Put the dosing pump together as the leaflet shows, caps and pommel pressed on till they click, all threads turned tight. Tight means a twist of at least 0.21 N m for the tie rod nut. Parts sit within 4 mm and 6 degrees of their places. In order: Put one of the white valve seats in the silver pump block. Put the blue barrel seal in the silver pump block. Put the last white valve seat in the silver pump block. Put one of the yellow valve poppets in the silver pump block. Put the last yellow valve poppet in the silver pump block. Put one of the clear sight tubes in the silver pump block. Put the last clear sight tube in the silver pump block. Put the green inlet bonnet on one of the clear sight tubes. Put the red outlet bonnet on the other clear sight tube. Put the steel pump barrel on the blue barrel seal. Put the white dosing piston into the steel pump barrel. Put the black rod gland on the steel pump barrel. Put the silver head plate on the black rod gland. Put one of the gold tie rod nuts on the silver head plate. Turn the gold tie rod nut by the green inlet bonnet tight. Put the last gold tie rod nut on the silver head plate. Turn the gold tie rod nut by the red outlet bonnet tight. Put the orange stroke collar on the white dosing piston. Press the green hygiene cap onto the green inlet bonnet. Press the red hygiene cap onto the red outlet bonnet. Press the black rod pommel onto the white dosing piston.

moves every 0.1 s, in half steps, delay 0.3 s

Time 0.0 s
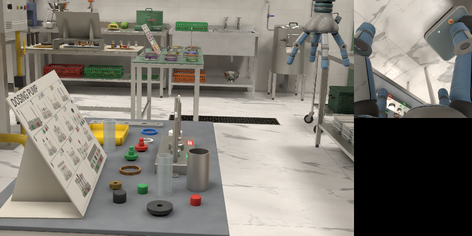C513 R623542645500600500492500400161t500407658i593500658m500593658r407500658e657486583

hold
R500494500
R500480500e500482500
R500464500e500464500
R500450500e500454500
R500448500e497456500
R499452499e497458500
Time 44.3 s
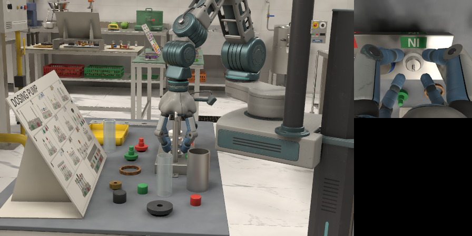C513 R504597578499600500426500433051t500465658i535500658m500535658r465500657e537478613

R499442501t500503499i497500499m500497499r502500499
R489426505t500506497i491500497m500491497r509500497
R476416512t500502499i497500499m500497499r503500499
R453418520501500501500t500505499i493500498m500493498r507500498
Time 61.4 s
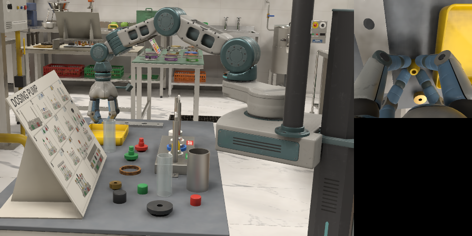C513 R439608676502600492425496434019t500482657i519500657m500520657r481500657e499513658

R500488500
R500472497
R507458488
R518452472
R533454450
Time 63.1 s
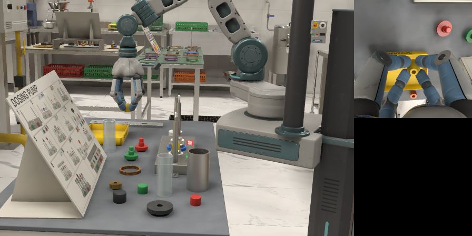C513 R466580633502600492425496434019t500482657i519500657m500520657r481500657e528480638

R591476448
R603490469
R605508487
R586536496
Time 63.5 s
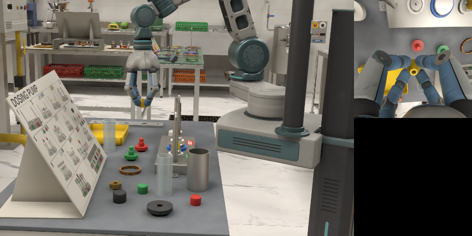C513 R483572615502600492425496434019t500482657i519500657m500520657r481500657e546473634

R562560499
R533568500
R513562499
R504546499e473512489
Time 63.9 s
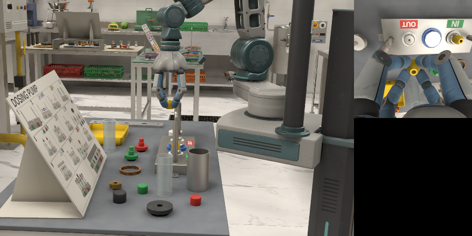C513 R502576612502600492425496434019t500482657i519500657m500520657r481500657e558471636

R501530501
R501514501
hold
hold
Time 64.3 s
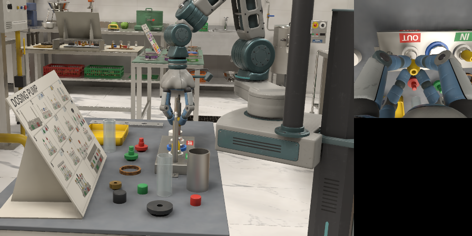C513 R505588612503600492425497434019t500482657i519500657m500520657r481500657e552473634

hold
R501500501
R503500500
R504502502
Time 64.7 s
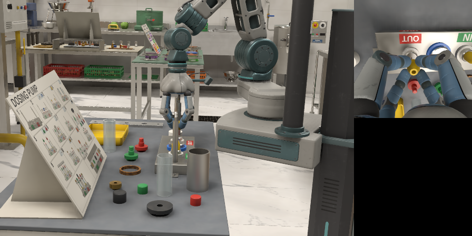C513 R505589612502600492425496434019t500482657i519500657m500520657r481500657e552473634

R503504500
R500508500
R500510500
R500512500
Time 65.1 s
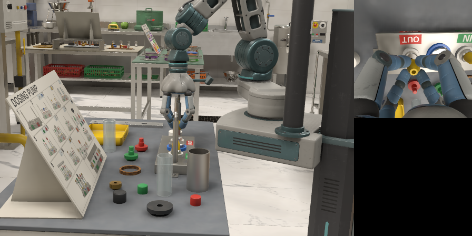C513 R506590612502600492425496434019t500482657i519500657m500520657r481500657e552473634

R500512500
R500510500
R500510500
R500512500
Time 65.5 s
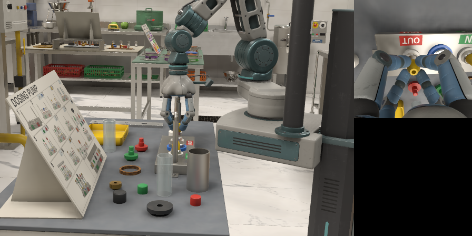C513 R506592612502600492425496434019t500482657i519500657m500520657r481500657e550474633

R500512500
R500510500
R500498500
Rt500506498i489500495
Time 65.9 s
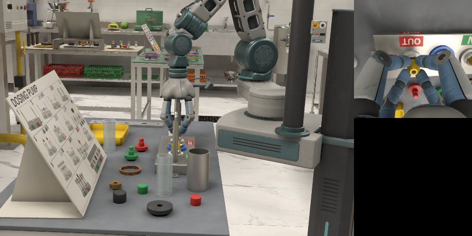C513 R506594612502600492425497434019t500482657i519500657m500520657r481500657e548474632

R503498500
hold
hold
hold
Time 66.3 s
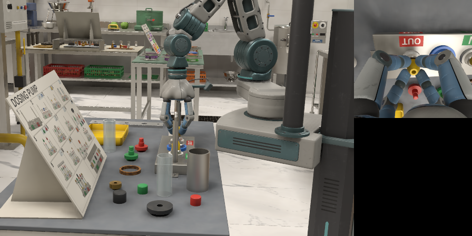C513 R506594612503600492425497433019t500482657i519500657m500520657r481500657e548474632

hold
R501504501
R501508501
R501508501
R501508501
hold
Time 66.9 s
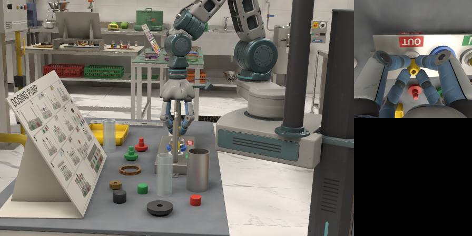C513 R506595612503600492426497433019t500482657i519500657m500520657r481500657e548474632

hold
hold
R500500500500500500500
hold
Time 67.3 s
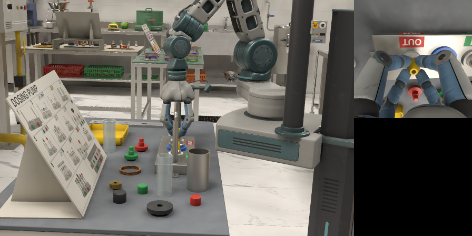C513 R506596612504600493426498433019t500482657i519500657m500520657r481500657e547475632

hold
hold
Rt500506497
Rt500503499i495500498m500495498r506500497
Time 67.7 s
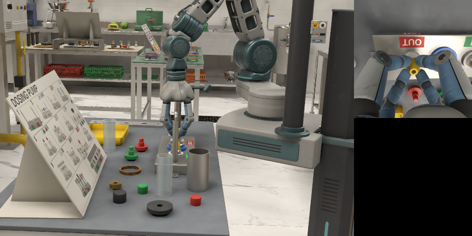C513 R506595612504600493426498433019t500482657i519500657m500520657r481500657e546475632

Rt500499500i501500500m500501500r499500500
Rt500497500i502500500m500502500r497500500
Rt500496500i504500500m500504500r496500500
Rt500494500i505500500m500506500r495500500
Rm500505500
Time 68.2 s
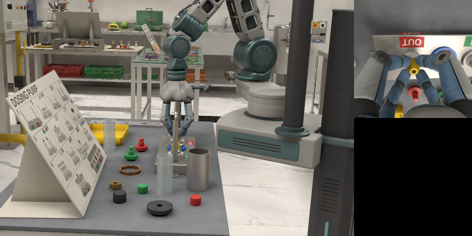C513 R506595612504600493426498433022t500480657i521500658m500521657r480500658e546475632

Rm500501500
hold
R501492501500502503500
R503480500498502504500m500500501
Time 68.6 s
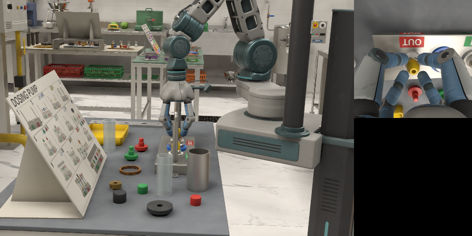C513 R506596612504600493426498433033t500475658i525500658m500526657r475500658e546475632

R503464500
R501448501t500499500i501500500m500501501r499500500
R493430501t500492500i509500500m500509500r491500500
R483414499t500492500
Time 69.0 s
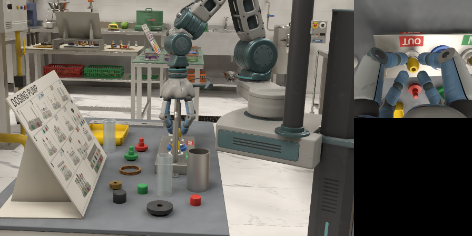C513 R506593612502600492425497434032t500474658i525500658m500525657r475500658e549474633

R459416497503500500500i507500500
R431432496m500503500
R405458495503500500500t500499500
R391486495504500502500
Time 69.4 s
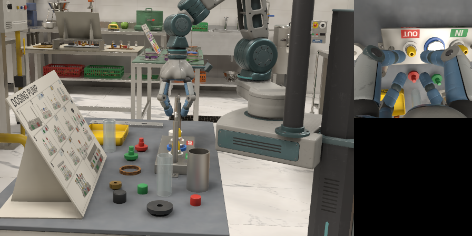C513 R502575612501600493425496434047t500467658i533500658m500533658r467500658e559471636

R388504495506500503500
R387510493506500503500
R391512495506500503500
R395512496506502503500
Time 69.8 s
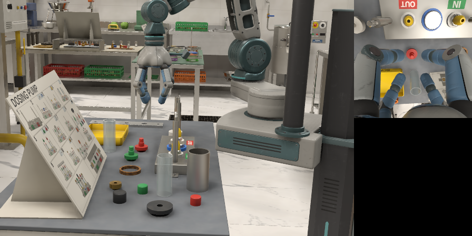C513 R481570611501600495425498434049t500466658i534500658m500534658r466500658e543474632

R408512495
R425514496503500503500
R451520497
R476524498
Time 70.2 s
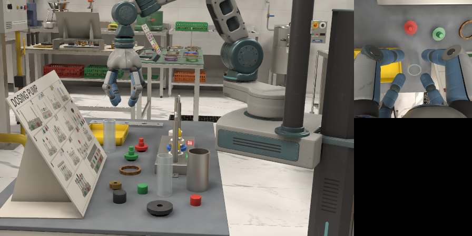C513 R459572610500600498425499434049t500466658i534500658m500534658r466500658e524479627

R492520500
hold
R500502500501500501500
hold
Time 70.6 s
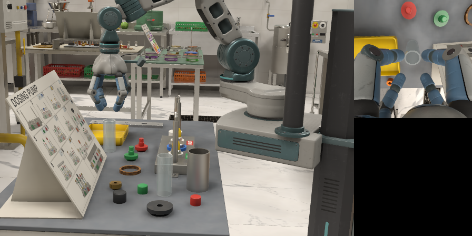C513 R452576610500600499425499434049t500466658i534500658m500534658r466500658e518482625

hold
R500502500
R500510500
R499520501
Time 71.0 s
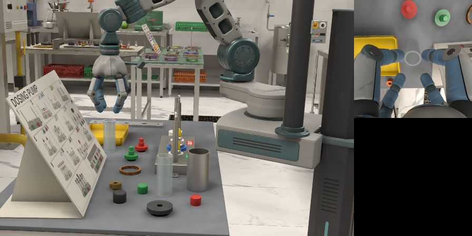C513 R452576610499600500425499434049t500466658i534500658m500534658r466500658e517482625

R499532501e490516501
R499542501
R500544500
R499542499500498500500
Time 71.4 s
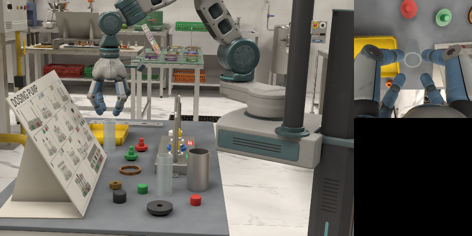C513 R452581610499600500425499434049t500466658i534500658m500534658r466500658e516484625

R500532500
R500522500500500500500
hold
hold
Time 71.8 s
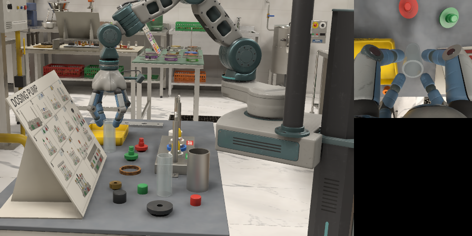C513 R452589610499600500426499433049t500466658i534500658m500534658r466500658e513487624

hold
Rt500505500i494500500m500494500r506500500
hold
Rt500505500i494500500
Rt500505500i494500500m500494500r506500500
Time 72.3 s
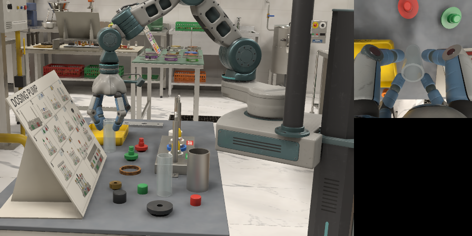C513 R452591610500600500425500433049t500466658i534500658m500534658r466500658e512487624

Rt500505500i494500500m500494500r506500500
Rt500503500i499500500m500499500r501500500
Rt500504498i493500497m500494497r506500497
Rt500507496i487500494m500488494r512500494
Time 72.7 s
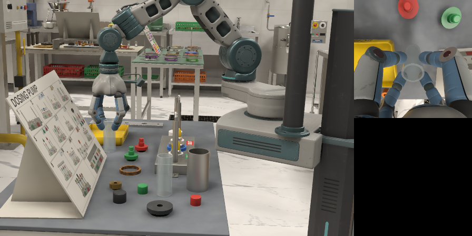C513 R452590610499600500425500433036t500473658i527500659m500527658r472500659e512487624

Rt500510495i483500492m500483492r517500492
hold
hold
hold
R500488500
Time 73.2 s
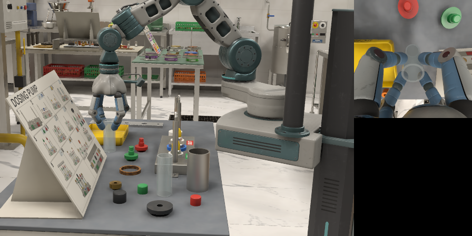C513 R452591610500600500425500433034t500474657i526500658m500526657r473500657e512487624

R500476500
R504462502
R513452502
R537450501
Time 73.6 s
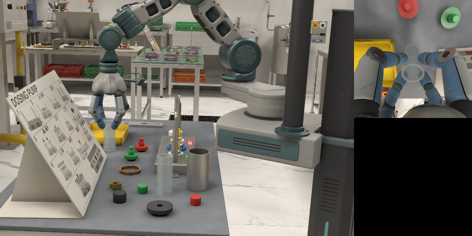C513 R452588610499600500425499433034t500474657i526500657m500526657r474500657e513486624

R561456501
R581464504
R593472503
R599478503
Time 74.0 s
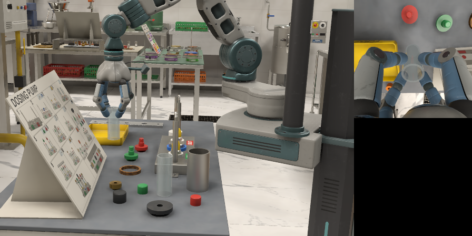C513 R459578610499600500425499433034t500474657i526500657m500526657r474500657e522481626

R599478503
R599476503
R598476502
R590480503
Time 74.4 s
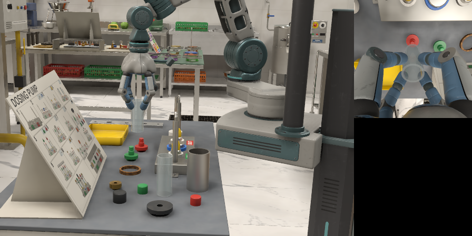C513 R479573611498600500425499433033t500474657i526500657m500526657r474500657e541474630

R579484503
R565490502
R552498500
R530510500
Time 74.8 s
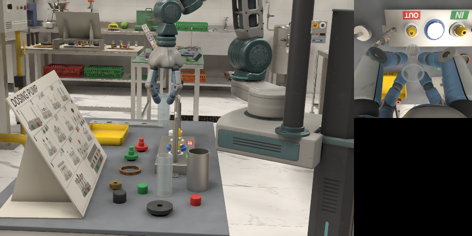C513 R498568611498600500425499433033t500474657i526500657m500526657r474500657e559471636

R511516500
R501512501
hold
R500500500
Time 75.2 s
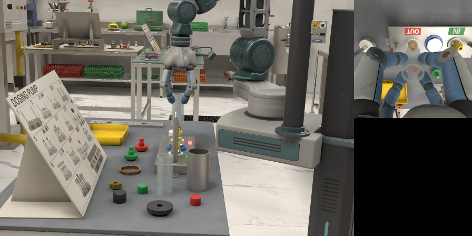C513 R506570612499600500425499433033t500474657i526500657m500526657r474500657e564471638

hold
hold
hold
R500502500
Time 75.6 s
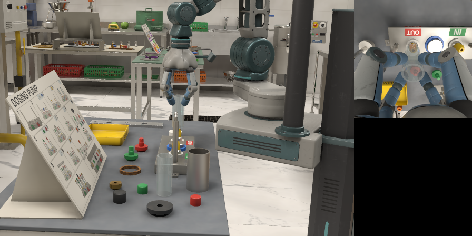C513 R506570612499600500425500433033t500474657i526500657m500526657r474500657e564471637

R501504499
R501506499
R500508500
R499510499
R499510499
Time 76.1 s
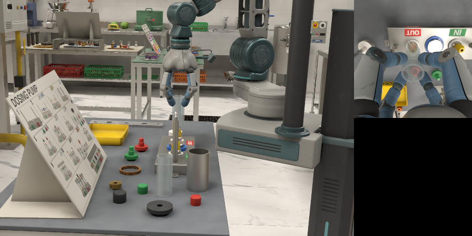C513 R506571611500600500425500433033t500474657i526500657m500526657r474500657e564471637

R500510500
R501512501
R500512500
R500510500
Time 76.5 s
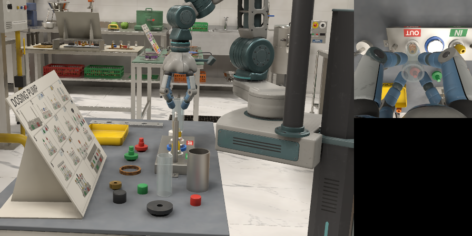C513 R506574611500600500425500433033t500474657i526500657m500526657r474500657e562471637

R500510500
R500510500
R500510500
R500510500
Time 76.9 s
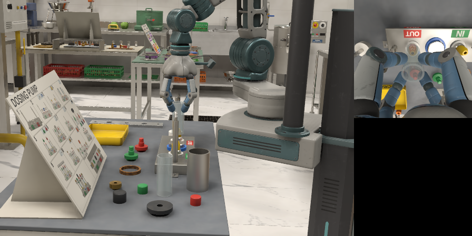C513 R506576611500600500425500433033t500474657i526500657m500526657r474500657e561471636

R500510500
R500512500
R500512500
R500510500
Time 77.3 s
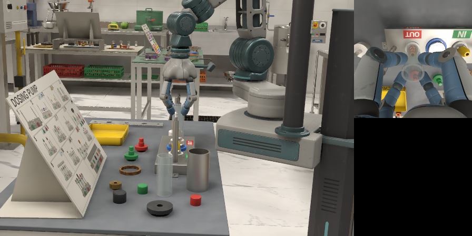C513 R506578611500600500425500433033t500474657i526500657m500526657r474500657e559471635

R500508500
hold
R500502500
hold
